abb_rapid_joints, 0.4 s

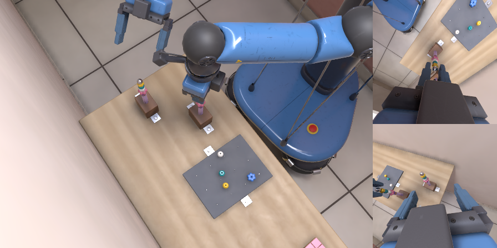R joints 15 6 107 27 -79 -37, 587 -249 194, 62 30 -72, 43 -90 0, 94. L joints -31 35 73 0 -107 145, 552 -67 178, 0 0 -100, 91 41 0, 22. Torso joints 806. Base. Camera 795 181 1002, -19 -25 -95, -76 66 -2
T_ROB_R: MoveAbsJ [15.0,6.0,107.3,27.1,-78.7,-37.3], vmax, fine, tool0;
T_ROB_R: g_MoveTo 94.0;
T_ROB_L: MoveAbsJ [-30.9,34.6,72.7,-0.1,-107.4,145.2], vmax, fine, tool0;
T_ROB_L: g_MoveTo 22.4;
Set_torso [806.3];
Set_base [0.0,0.0,0.0];

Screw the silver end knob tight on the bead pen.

T_ROB_L: MoveAbsJ [-30.9,34.4,72.9,0.1,-107.3,166.8], vmax, fine, tool0;
Set_base [-0.1,-0.1,0.0];
